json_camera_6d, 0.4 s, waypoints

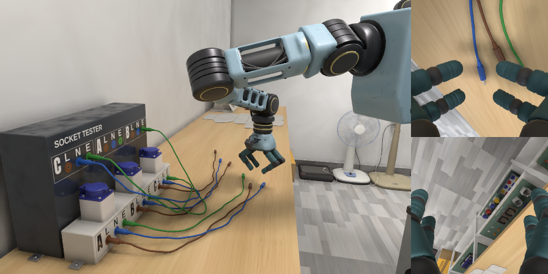R 670 -216 1048, 0 97 26, -96 7 -27, 112, tips 19 -66 131, 19 66 131, -19 66 131, -19 -66 131. L 175 114 951, -1 97 25, -77 -17 62, 30, tips 19 23 109, 19 -23 109, -19 -24 109, -19 23 109. Base. Camera 416, 0 -97 -26
{"right": {"position": [0.670, -0.216, 1.048], "rotation": [0.275, 0.247, -0.929, -0.961, 0.067, -0.266], "gripper": 0.112, "thumb": [0.019, -0.066, 0.131], "index": [0.019, 0.066, 0.131], "middle": [-0.019, 0.066, 0.131], "ring": [-0.019, -0.066, 0.131]}, "left": {"position": [0.175, 0.114, 0.951], "rotation": [-0.642, 0.181, -0.745, -0.767, -0.169, 0.620], "gripper": 0.030, "thumb": [0.019, 0.023, 0.109], "index": [0.019, -0.023, 0.109], "middle": [-0.019, -0.024, 0.109], "ring": [-0.019, 0.023, 0.109]}, "base": [0.000, 0.000, 0.000]}

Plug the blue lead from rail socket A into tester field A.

{"right": {"position": [0.669, -0.216, 1.048], "rotation": [0.275, 0.246, -0.930, -0.961, 0.068, -0.266], "gripper": 0.112, "thumb": [0.019, -0.066, 0.131], "index": [0.019, 0.066, 0.131], "middle": [-0.019, 0.066, 0.131], "ring": [-0.019, -0.066, 0.131]}, "left": {"position": [0.179, 0.138, 0.957], "rotation": [-0.546, 0.198, -0.814, -0.838, -0.143, 0.527], "gripper": 0.020, "thumb": [0.019, 0.018, 0.109], "index": [0.019, -0.019, 0.109], "middle": [-0.019, -0.019, 0.109], "ring": [-0.019, 0.018, 0.109]}, "base": [0.000, 0.000, 0.000]}
